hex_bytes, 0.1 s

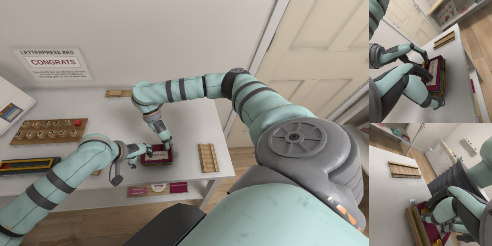R -46 546 325, 0 100 0, 57 0 -82, 14, tips 13 26 104, 18 53 106, 3 52 105. L -124 553 258, 1 100 2, -72 2 -69, 53, tips 13 -7 104, 18 -72 106, 3 -73 105. Base. Head -40 49. Camera 1416, 4 79 62, 100 -5 0

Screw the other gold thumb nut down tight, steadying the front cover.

80B7F87FD800806A91DF580080E7F07F67D17F580D8038008027FC8008008008004FD800800800800800800800800800800800800800800
